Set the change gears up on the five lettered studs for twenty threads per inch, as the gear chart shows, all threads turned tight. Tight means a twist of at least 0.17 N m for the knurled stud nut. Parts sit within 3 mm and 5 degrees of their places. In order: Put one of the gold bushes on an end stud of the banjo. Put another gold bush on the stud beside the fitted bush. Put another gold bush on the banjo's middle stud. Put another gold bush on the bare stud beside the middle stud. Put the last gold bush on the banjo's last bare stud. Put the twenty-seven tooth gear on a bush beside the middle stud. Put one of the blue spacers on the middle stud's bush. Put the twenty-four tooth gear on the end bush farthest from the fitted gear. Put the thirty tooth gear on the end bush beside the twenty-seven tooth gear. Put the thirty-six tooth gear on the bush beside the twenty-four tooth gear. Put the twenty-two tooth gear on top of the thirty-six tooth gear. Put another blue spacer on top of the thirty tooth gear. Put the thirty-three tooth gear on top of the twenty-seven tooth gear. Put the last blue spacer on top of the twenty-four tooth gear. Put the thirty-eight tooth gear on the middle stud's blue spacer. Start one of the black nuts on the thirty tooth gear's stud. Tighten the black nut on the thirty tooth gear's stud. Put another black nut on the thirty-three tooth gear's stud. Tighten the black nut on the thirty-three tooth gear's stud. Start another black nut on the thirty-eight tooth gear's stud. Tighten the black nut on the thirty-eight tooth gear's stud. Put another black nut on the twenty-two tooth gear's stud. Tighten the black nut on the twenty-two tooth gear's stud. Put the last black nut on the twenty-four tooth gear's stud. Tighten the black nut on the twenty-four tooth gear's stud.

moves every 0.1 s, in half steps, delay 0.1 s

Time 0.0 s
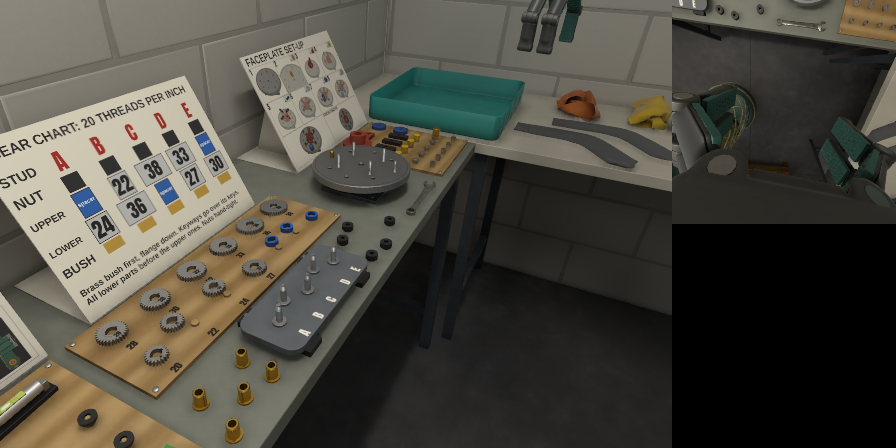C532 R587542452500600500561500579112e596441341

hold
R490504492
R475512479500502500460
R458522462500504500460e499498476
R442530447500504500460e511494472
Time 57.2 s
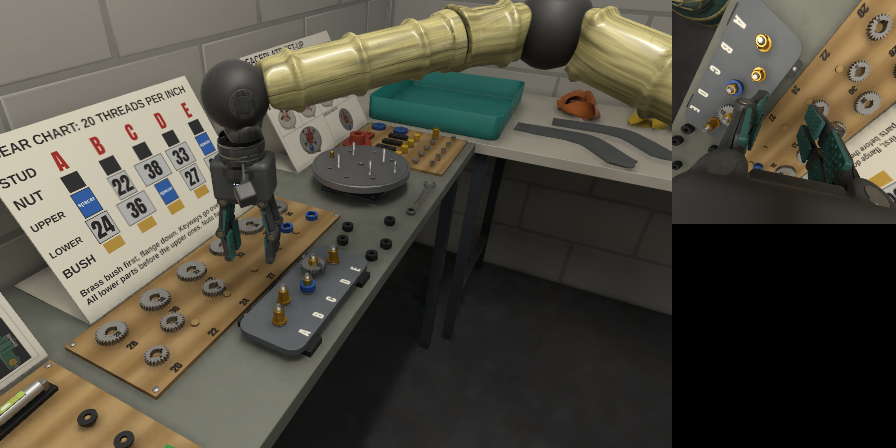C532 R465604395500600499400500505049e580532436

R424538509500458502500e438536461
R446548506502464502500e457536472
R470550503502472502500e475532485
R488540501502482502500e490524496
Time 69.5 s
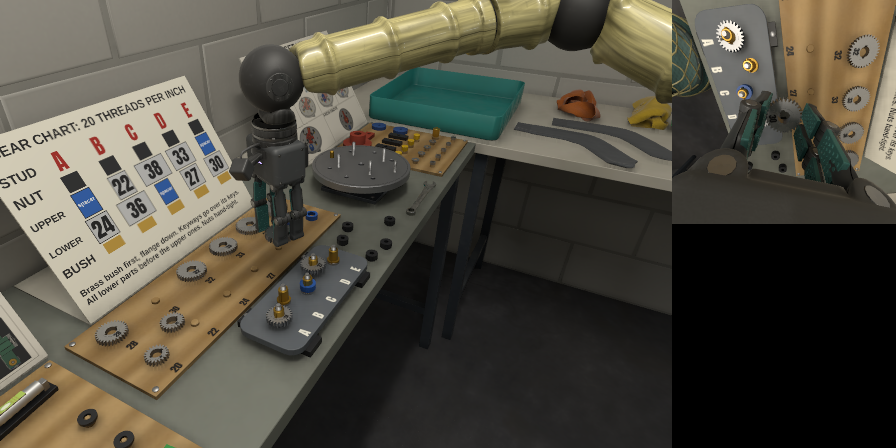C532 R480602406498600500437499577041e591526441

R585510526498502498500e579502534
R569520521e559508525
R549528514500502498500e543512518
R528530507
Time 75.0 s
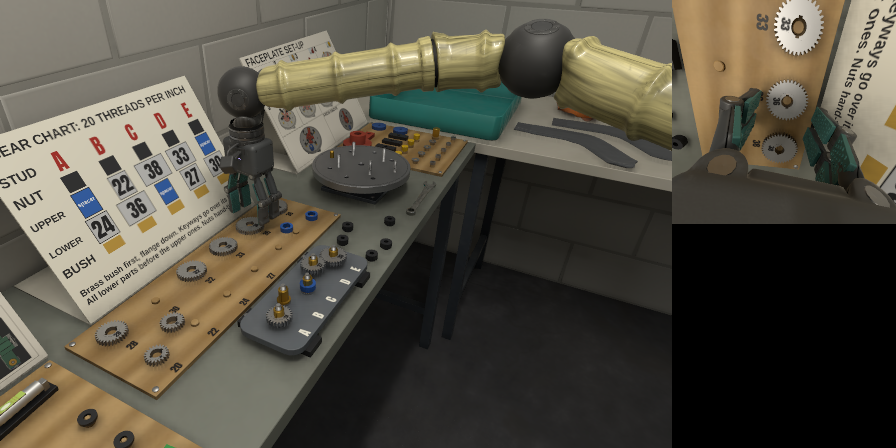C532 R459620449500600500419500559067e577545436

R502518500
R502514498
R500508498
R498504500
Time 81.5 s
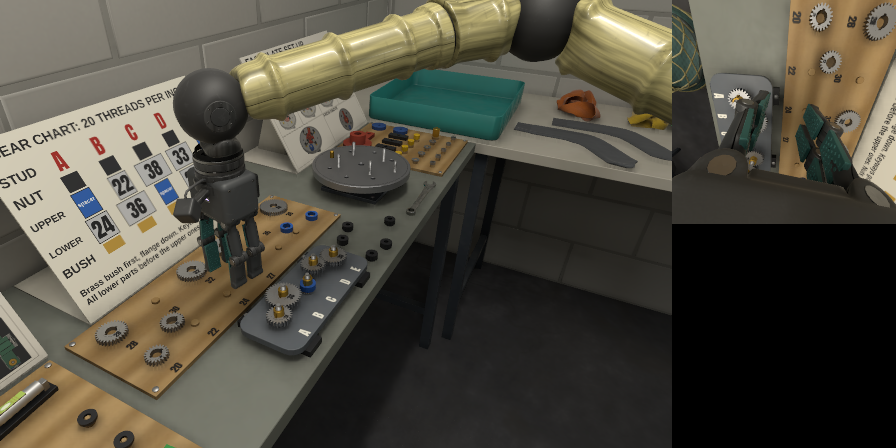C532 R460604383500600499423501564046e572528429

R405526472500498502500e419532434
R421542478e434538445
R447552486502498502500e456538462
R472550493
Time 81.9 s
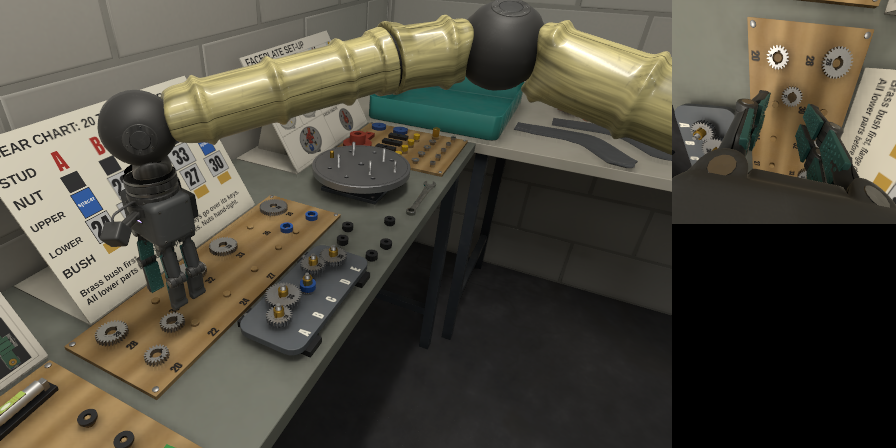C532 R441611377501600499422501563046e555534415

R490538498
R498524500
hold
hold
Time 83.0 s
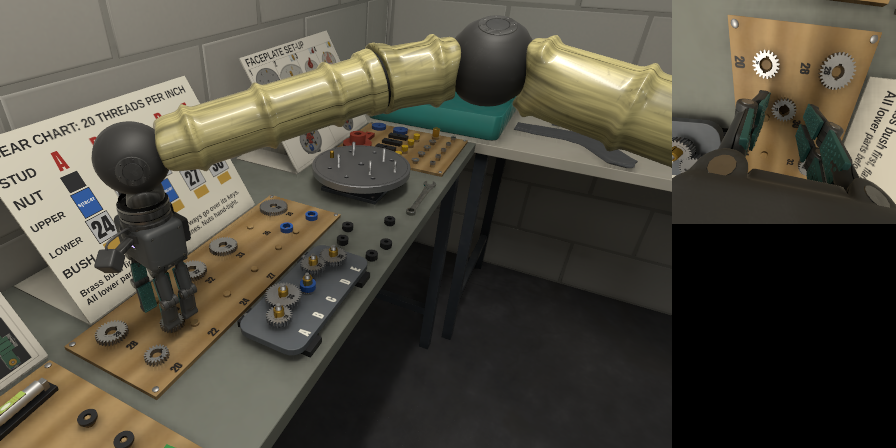C532 R438618377500600499422500563046e551539412

R502522502
R500520500
R500514498
R500510500e504512504
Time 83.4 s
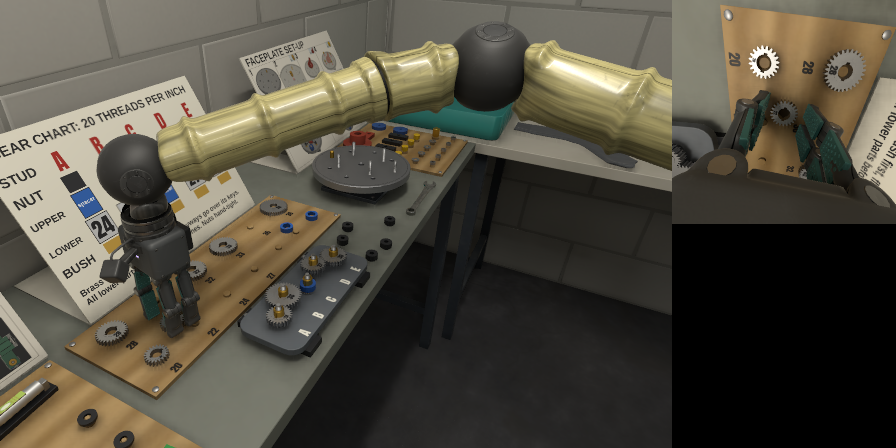C532 R438623377500600499422500562046e551541412

R500506500
R500502500
hold
R500500498500500502460
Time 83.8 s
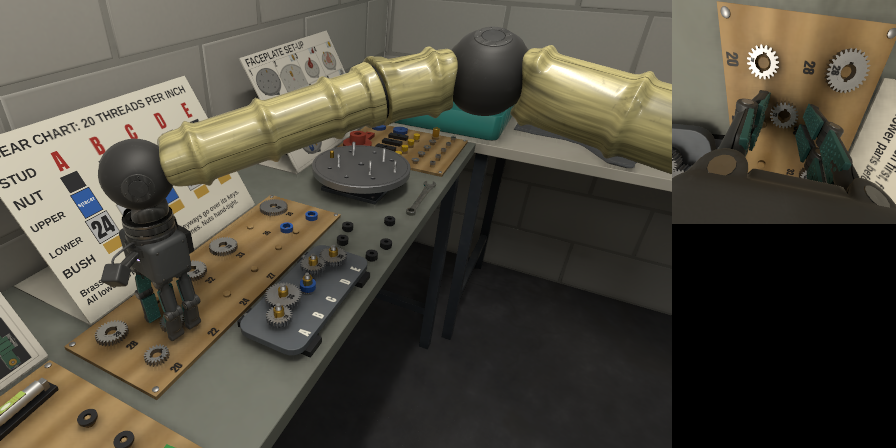C532 R438624377500600499422500562046e551543412

R500500500500500500460
R500500500500500500460
R498502500500500500470
hold
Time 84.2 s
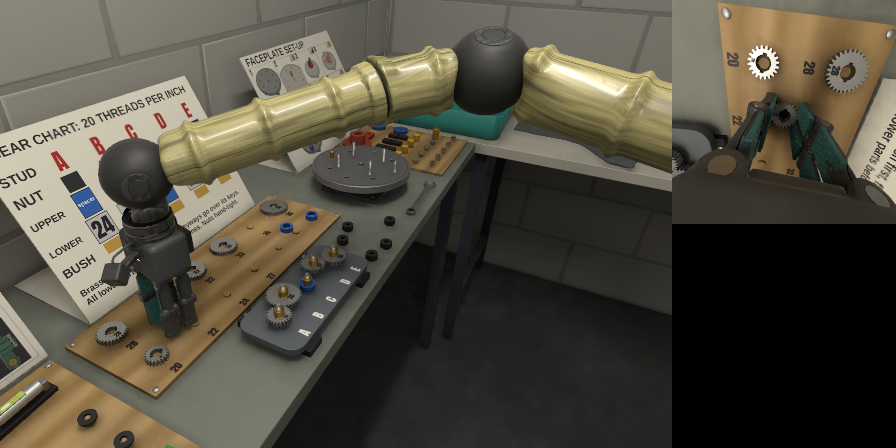C532 R438623377500600499422500562029e551542413

hold
R500480500500498500500
R504458500
R518432503500498500500e519466515
R534422506500496500500
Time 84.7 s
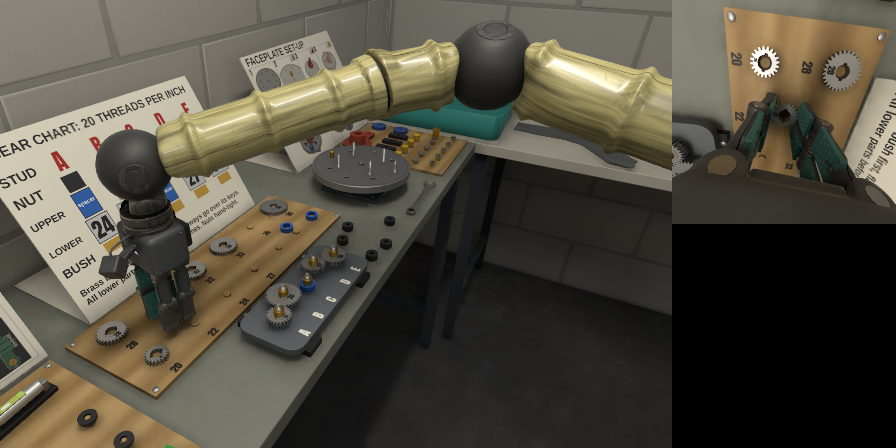C532 R439617377500600499421500561029e553538414

R557430513500494500500
R579450516500494500500e566460555
R593470518498494498500e575472561
R599486523498494498500e579480562
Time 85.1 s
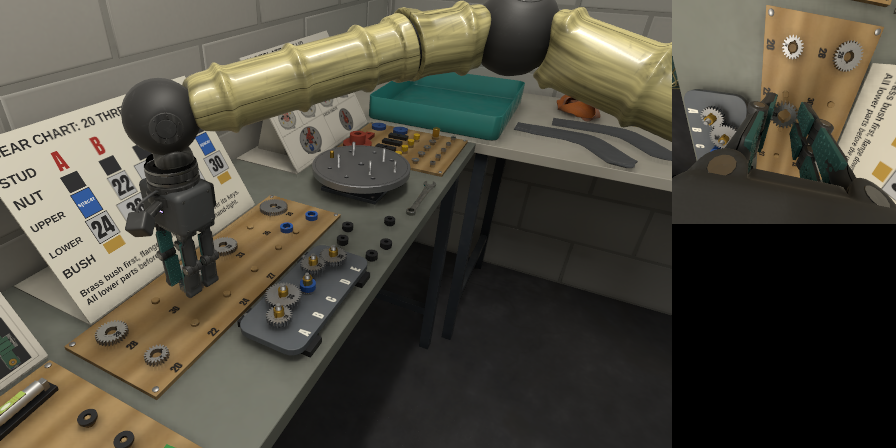C532 R453604380498600500418499558029e567528425

R597500520498494498500e577490558
R591506518500494498500e572494549
R575514515500494498500e558498539
R557522513e543508530
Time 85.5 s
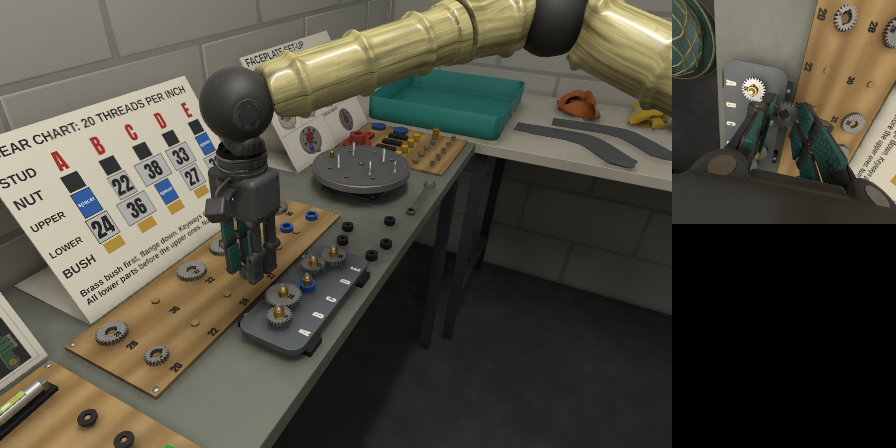C532 R472604384498600500416499555029e580526434

R532526505
R512524503
R502514500500498498500
R500504498
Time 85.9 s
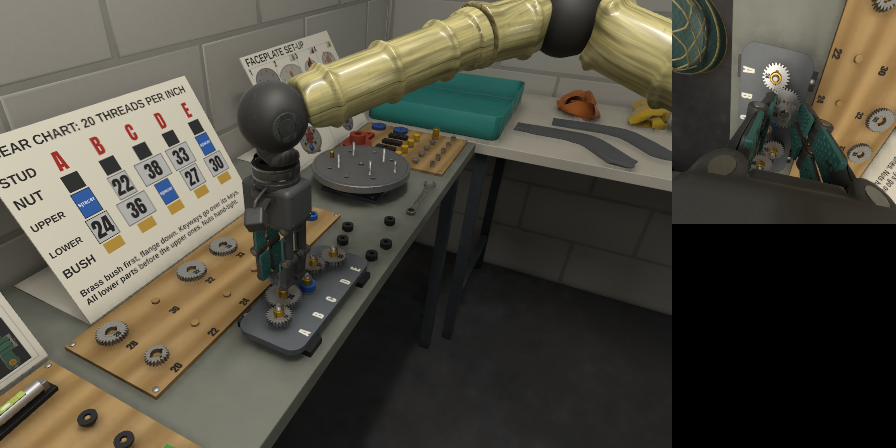C532 R480609386499600499415500553029e586528439

hold
hold
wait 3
R502504500
R502510502500498500500
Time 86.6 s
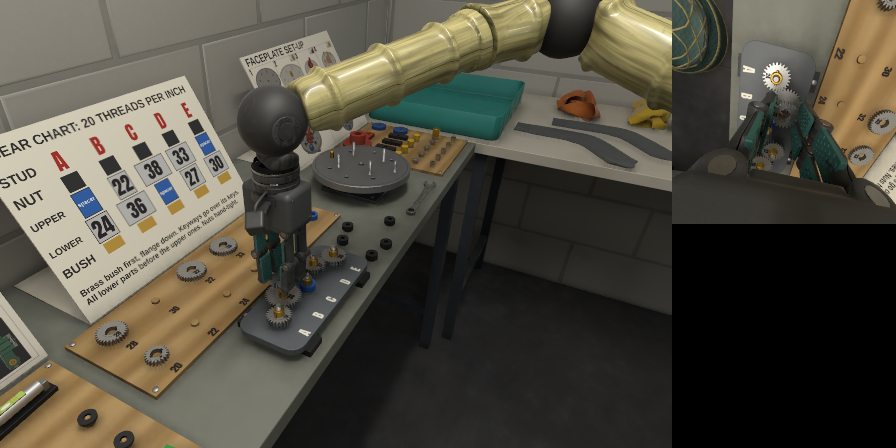C532 R480609386500600499415500553029e586528438

R500520502
R500528500
R500524498
R500512498
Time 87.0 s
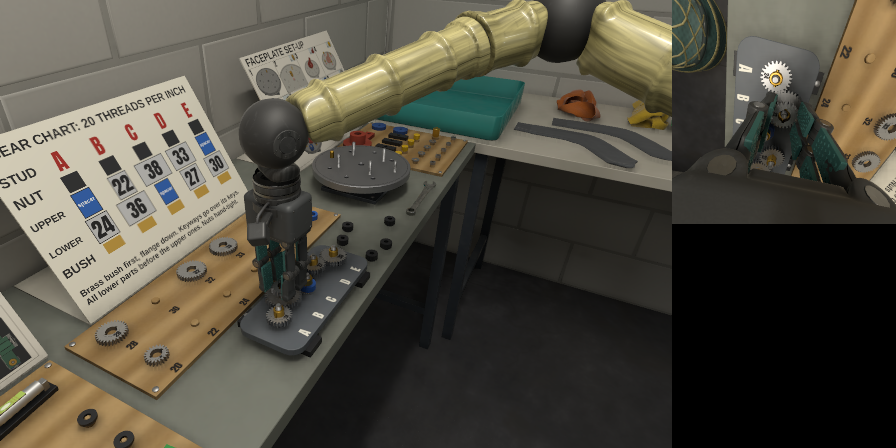C532 R480614386500600499415500552029e585530439

R500504498
hold
hold
R500502500500500500510
R500502500500500500508
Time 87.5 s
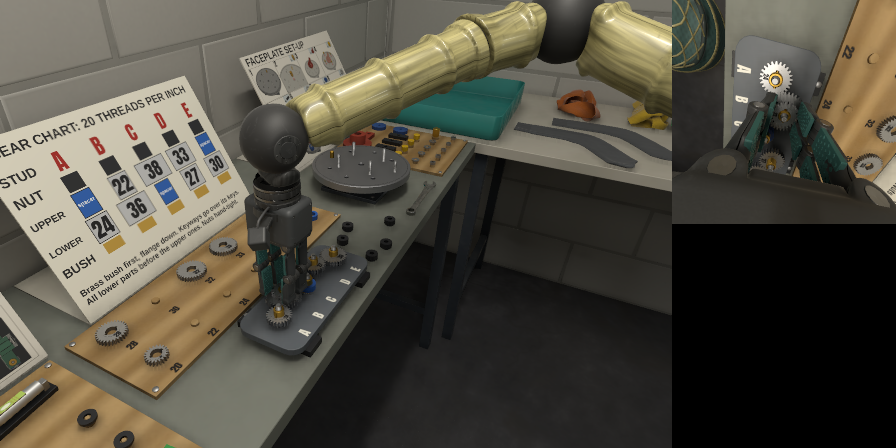C532 R480615386500600499415500552029e585530439

hold
hold
R500486500e504500502
R500468502500498500500e508492502
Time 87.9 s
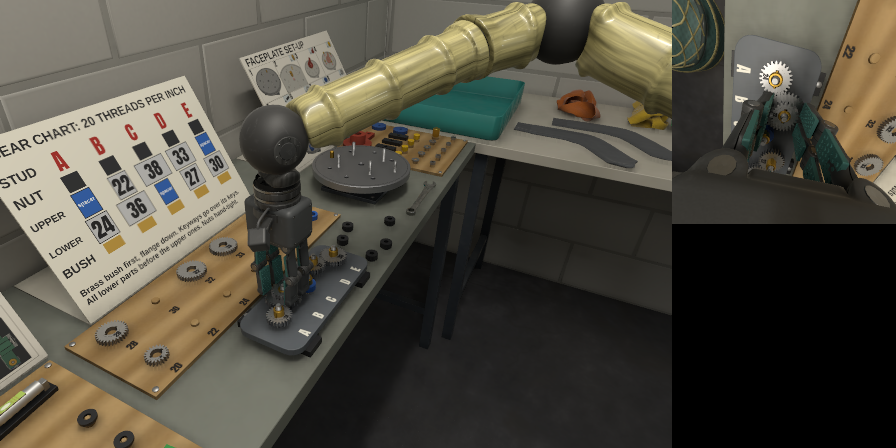C532 R480615386500600499415500552038e585530439

R499456522e514486505
R496452554500498500500e524484509
R494460582500498500500e529490513
R494476596500496500500e527502515
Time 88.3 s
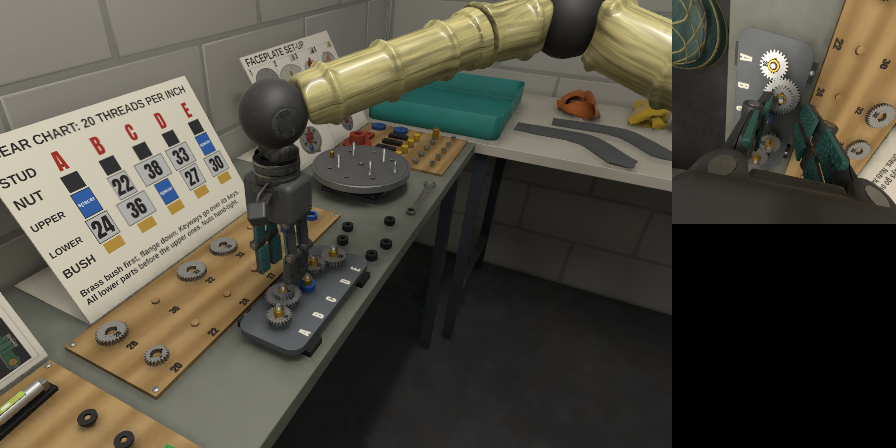C532 R479607392499600499414500551038e588528440

R491490600500496500500e523510515
R491496604500496500500e519512513
R491502604502496500500e516514511
R491506604502496500500e514520511
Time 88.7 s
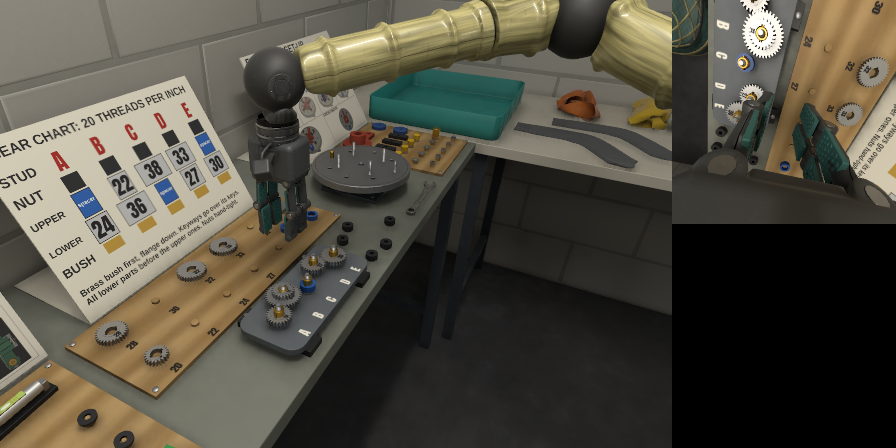C532 R477603417500600499412500548037e594531444

R491516600502496500500
R494530592502496500500
R495540574502496502500
R496546550502496502500
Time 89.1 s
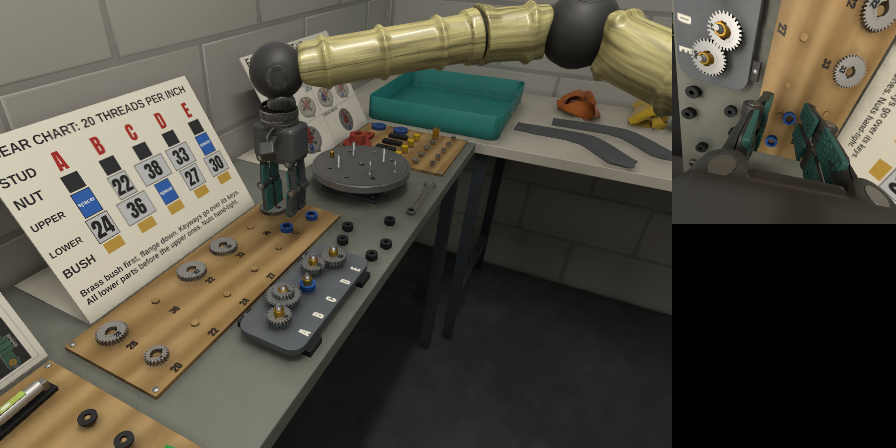C532 R476608439500600499411500545037e595536445

R497546528e496530504
R498536510
R500522502
R500508498500500500500
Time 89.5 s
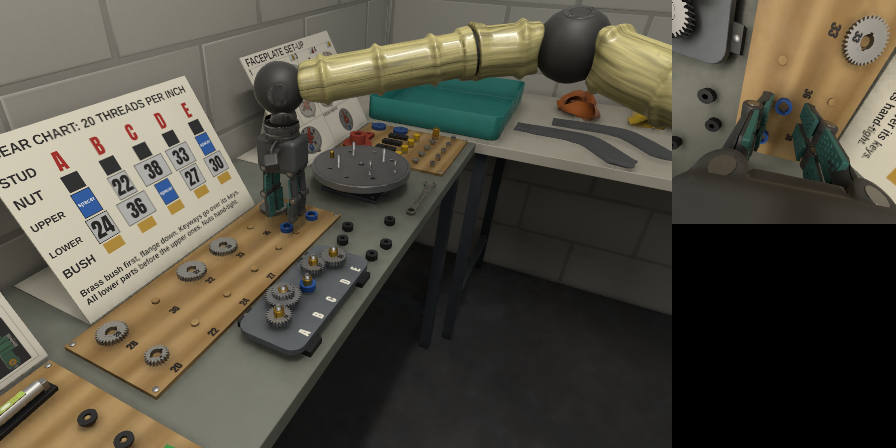C532 R475617444499600499410500544038e594540445

R500500498
hold
hold
hold
hold
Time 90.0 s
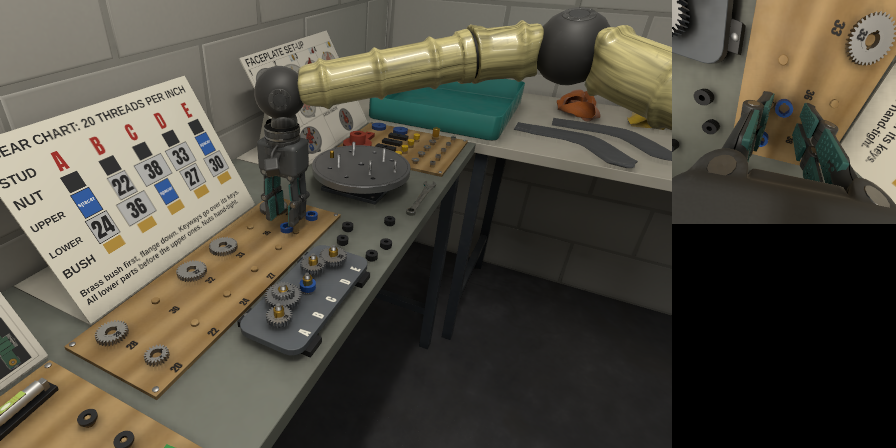C532 R475618444499600499410500544038e594540446

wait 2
R500508498
R498516496
R498520498
R500518500
R502516498
